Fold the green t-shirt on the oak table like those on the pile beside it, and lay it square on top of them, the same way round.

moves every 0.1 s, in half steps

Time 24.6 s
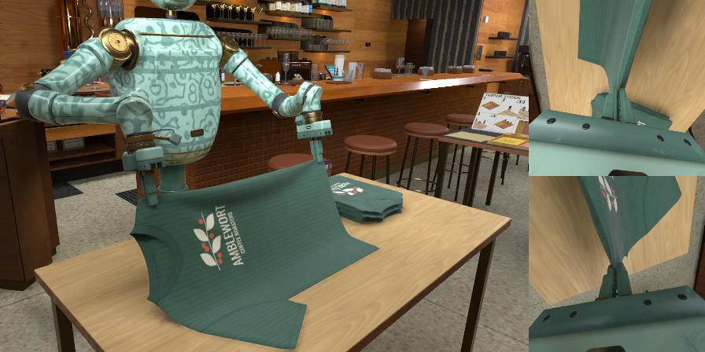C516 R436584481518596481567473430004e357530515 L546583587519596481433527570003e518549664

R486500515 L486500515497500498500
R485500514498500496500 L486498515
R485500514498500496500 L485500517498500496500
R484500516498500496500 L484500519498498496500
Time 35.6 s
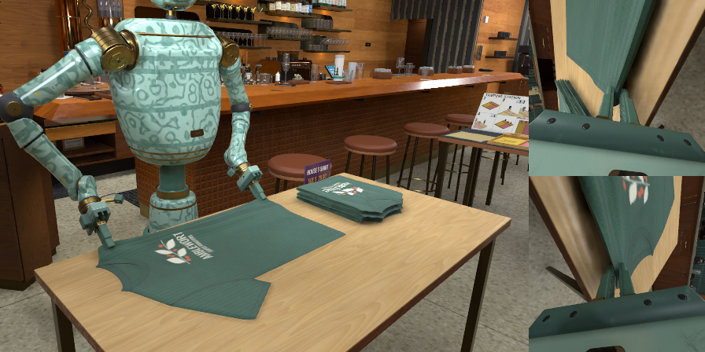C516 R391637527553564445544423453021e325540547 L502636633553565445455576546022e475560723

R500500500
hold
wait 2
R496498502 L498498503
R493496508 L492496509
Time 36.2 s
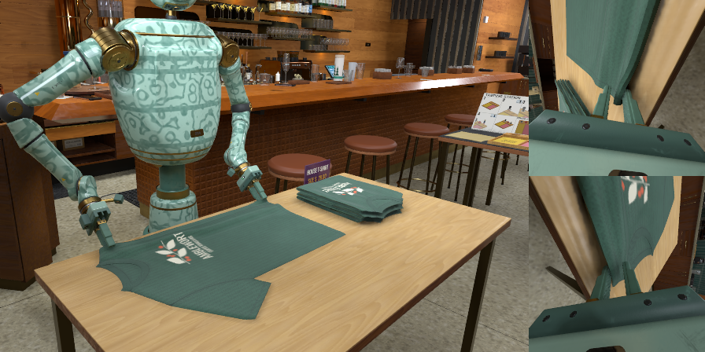C516 R391637528553564445544423453022e325540547 L502636633553565445455576546022e475560723

R490494513 L487492513
R487492513 L485490517
R487488513 L485490517501500498500
R490486513 L487486513
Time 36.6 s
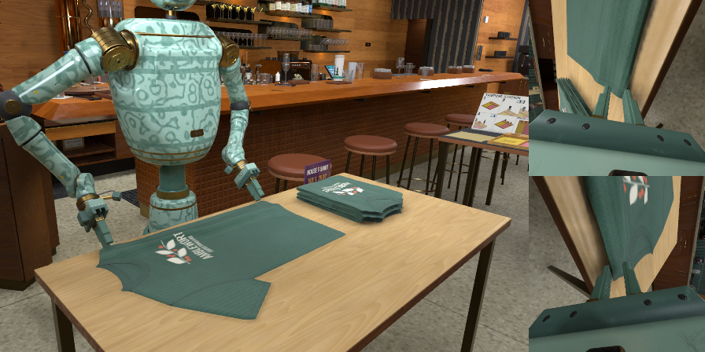C516 R389635530553564445544423454022e324538547 L499634636553565445455576547022e473558726

R490484513 L488484512
R492480509 L489480510
R493476508499500502500 L493476508
R498472503501500503500 L498472503502500501500
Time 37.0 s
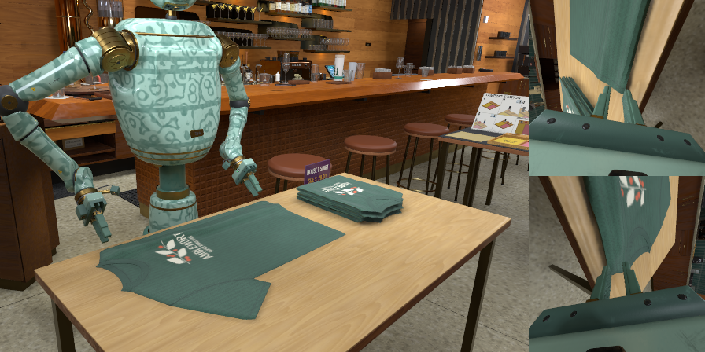C516 R387631532553564445545424454022e322534546 L497630638553565445455576547022e473555729

R501464498502500504500e501468470 L500468500502500504500
R506454494506500506500 L505458496506500506500
R508450491508500507500 L511452490508500507500
R513450487509500508500 L515452486508500507500
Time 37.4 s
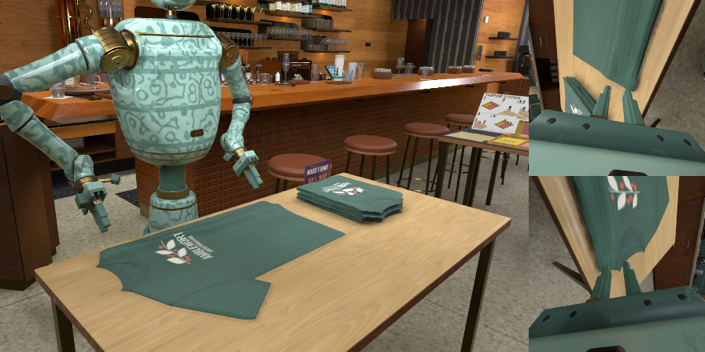C516 R388622531550569448548427451022e323526539 L497621637551569448453573550022e477552731

R517454482510500511500 L518456481510500511500
R524462475513500513500 L524462475513500513500
R532468465514500515500 L531468467516500516500
R543470455516500516500 L542472457518500517500
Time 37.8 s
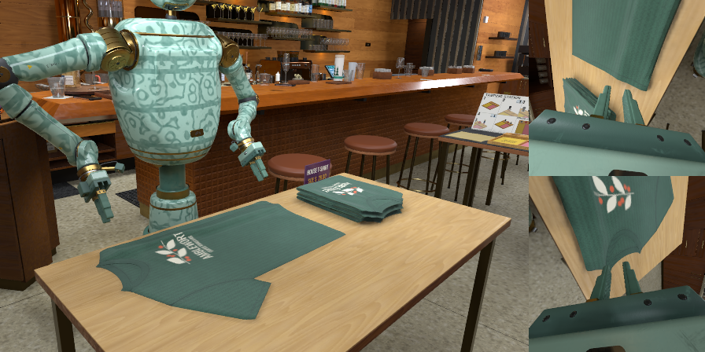C516 R393613526544578455554437444022e329515527 L502613632544577455447563556022e484553727

R550472446518502517500 L550474446518500517500
R556476440518502517500 L554476439517500519500
R559478440518500517500 L555480438517500519500
R557482439518500517500 L555482438517500519500
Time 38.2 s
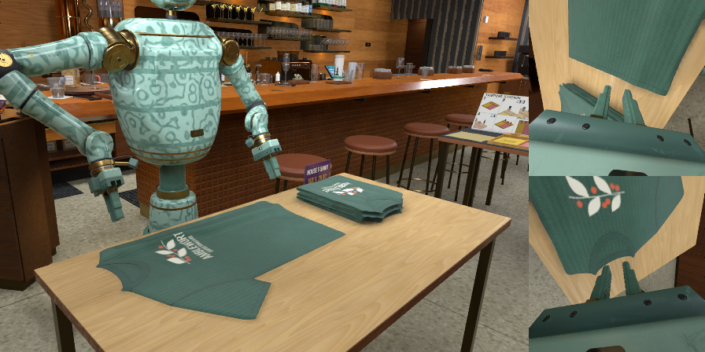C516 R404608514533588465561452437022e334511522 L514608620534587465440548563022e493560712

R555488442519502516500 L553488441518500517500
R551494449519502516500 L550492446516500516500
R548496454517500515500 L547494449514500515500
R547498456515500514500 L545496452514500515500
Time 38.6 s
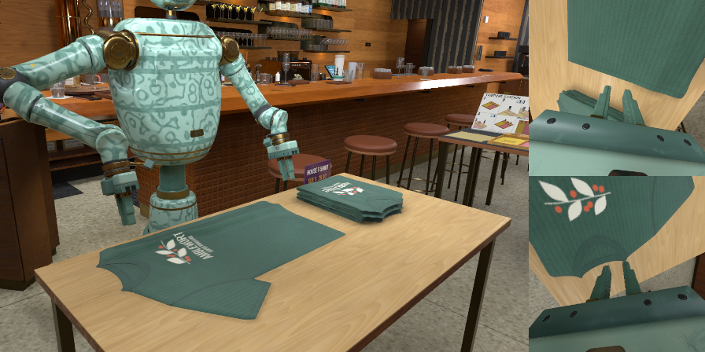C516 R416606502522594476565467432022e338523522 L525606608523594476435533568022e502563692

R544498456513500513500 L544498454515500514500
R544496456513500513500 L543498455513500513500
R541496459513500513500 L539496458512500512500
R540498461512500512500 L538496460510500511500
